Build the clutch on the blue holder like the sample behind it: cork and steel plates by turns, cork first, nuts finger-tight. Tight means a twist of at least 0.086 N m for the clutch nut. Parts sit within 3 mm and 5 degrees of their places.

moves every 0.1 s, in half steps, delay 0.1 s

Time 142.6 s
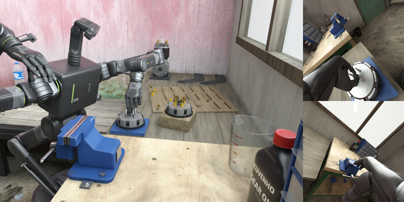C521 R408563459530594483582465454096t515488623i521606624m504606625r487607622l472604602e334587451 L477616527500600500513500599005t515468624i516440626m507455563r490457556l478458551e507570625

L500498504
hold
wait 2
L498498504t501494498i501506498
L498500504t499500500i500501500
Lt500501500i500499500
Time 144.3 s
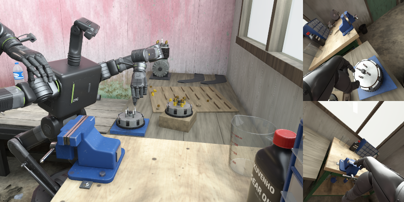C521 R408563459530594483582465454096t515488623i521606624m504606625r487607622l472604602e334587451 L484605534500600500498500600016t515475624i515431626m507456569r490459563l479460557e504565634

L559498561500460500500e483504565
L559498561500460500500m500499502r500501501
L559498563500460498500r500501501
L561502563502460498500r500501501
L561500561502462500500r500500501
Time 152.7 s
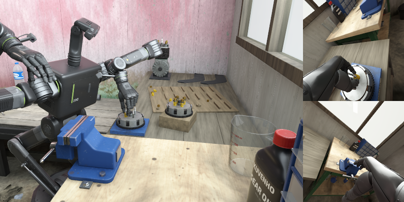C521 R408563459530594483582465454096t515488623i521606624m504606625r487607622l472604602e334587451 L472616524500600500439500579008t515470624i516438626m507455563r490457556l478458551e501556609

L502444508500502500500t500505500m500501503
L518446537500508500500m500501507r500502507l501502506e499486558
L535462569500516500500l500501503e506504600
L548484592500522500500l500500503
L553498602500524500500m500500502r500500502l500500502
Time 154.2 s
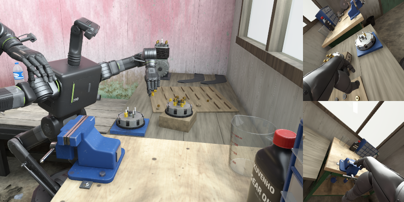C521 R408563459530594483582465454096t515488623i521606624m504606625r487607622l472604602e333588451 L500612587500600499488500599016t515475624i515431626m507457574r490460566l479461560e480586683

L521514611502526500500
L515514611500526500500
L509516614500526500500e436532539
L505516614502526500500e439532533
L503516612502526500500e447528526
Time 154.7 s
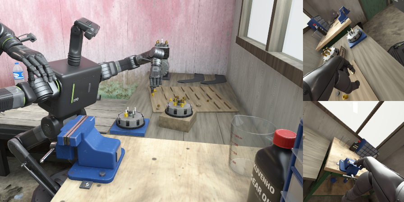C521 R408563459530594483582465454096t515488623i521606624m504606625r487607622l472604602e334588451 L503616615500600499510501600016t515475624i515431626m507457574r490460566l479461560e463594694

L503514610502526500500e453522520
L503516606502526500500e459518516
L502520596502522500500e467516513
L503528568502516500500e476510509
L502534538502510500500e482508507
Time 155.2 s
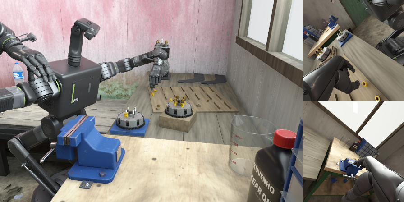C521 R408562459530594483582465454096t515488623i521606624m504606625r487607622l472604602e334588451 L504621639500600499528501596016t515475624i515431626m507457574r490460566l479461560e453599698

L501526514
hold
hold
hold
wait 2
L502498498
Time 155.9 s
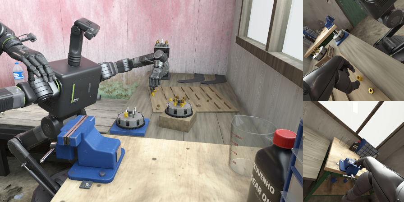C521 R408562459530594483582465454096t515488623i521606624m504606625r487607622l472604602e334588451 L504624641500600500530500595016t515475624i515431626m507457574r490460566l479461560e452599698

L502498496
hold
hold
hold
L500512504
L500524506
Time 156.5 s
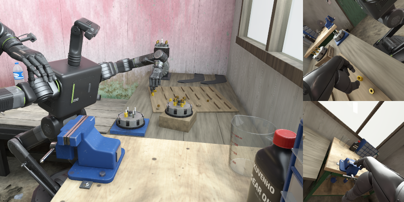C521 R408562459530594483582465454096t515488623i521606624m504606625r487607622l472604602e334588451 L504625641500600500530500595016t515475624i515431626m507457574r490460566l479461560e452599698

L498528506
L498522502
L500514500
hold
hold
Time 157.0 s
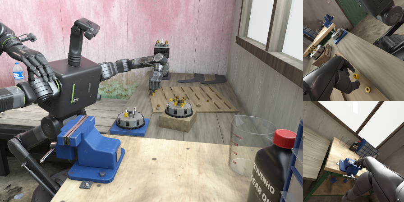C521 R408562459530594483582465454096t515488623i521606624m504606625r487607622l472604602e334588451 L504630641500600500530500595016t515475624i515431626m507457574r490460566l479461560e450599699

hold
Lt500497500i500505499
Lt500495500i500507499
Li500506500
Lt500496500i500504500
Lt500496500i500504500
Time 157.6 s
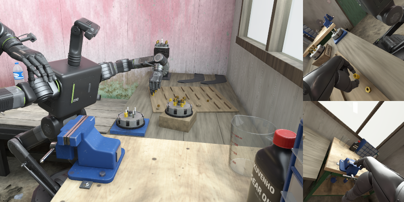C521 R408563459530594483582465454096t515488623i521606624m504606625r487607622l472604602e334588451 L504630641500600500530500595008t515470624i515437626m507457574r490460566l479461560e450599699

Lt500496500i500505500
Lt500496500i501505500
Lt500498499i500502499
Lt501494498i501506498m500500499r500500499l500500499
Lt501489496i501509496m500500497r500500497l501500497
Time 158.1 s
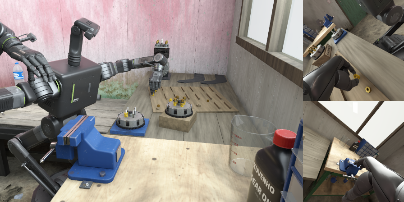C521 R408563459530594483582465454096t515488623i521606624m504606625r487607622l472604602e334588451 L504630641500600500530500595004t515468624i516440625m507457574r490460566l478461560e450599699

L500496498t501489497i502510497
L498486494t501489497i502511496m500500497r500500497l501499497
L495476486500502500500m500500497r500500497l501499497
L490472462500506500500m500500497r500500497
L483472435500510500500m500500497r500500497l500500498
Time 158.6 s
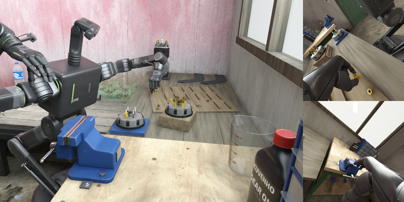C521 R408562459530594483582465454096t515488623i521606624m504606625r487607622l472604602e334588451 L503626638500600500532500595003t515467624i516441625m507456569r490460561l479460555e452599698

L476472413500514500500
L472472399500516500500m500500497r500499497l500500498
L471472393500518500500
L469472391500518500500m500500497r500499498l500499498
L469470391498516500500
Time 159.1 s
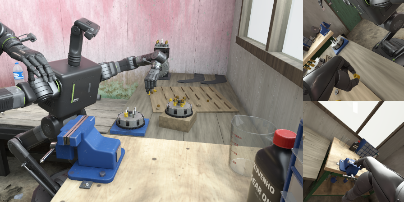C521 R408563459530594483582465454096t515488623i521606624m504606625r487607622l472604602e334588451 L497620614500600501544499590003t515467624i516441625m507456565r490459558l479460552e467593692

L469472391498516500500m500499498r499499499l500499499
L469472391498518500500e581460440
L469474393500518500500e581454432
L469474391500518500500r500499499l500499500e579450424
L469476393498516500500e572454415
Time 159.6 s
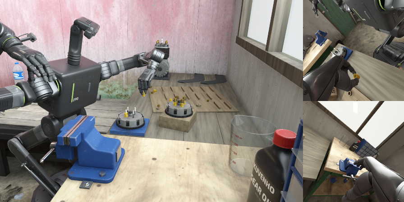C521 R408563459530594483582465454096t515488623i521606624m504606625r487607622l472604602e333587451 L489613587500600501558499582003t515467624i516441625m507455563r490458557l478459551e487582676

L471476393498516500500e568456407
L471476391498518500500e562456399
L469478393498518500500e553460392
L467480391498518500500e545462388
L467482391498516500500e537466382
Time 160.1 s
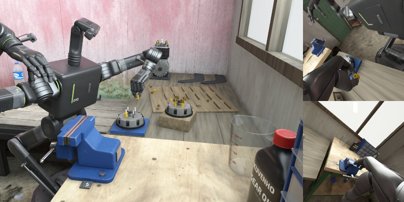C521 R408563459530594483582465454096t515488623i521606624m504606625r487607622l472604602e334588451 L482608562500600500568500573003t515467624i516441625m507455563r490457556l478458551e499574656

L469482393498516500500e529474379
L472484399498516500500e519478385
L474486405498516500500e511482391
L479494429498512500500
L484504453500508500500
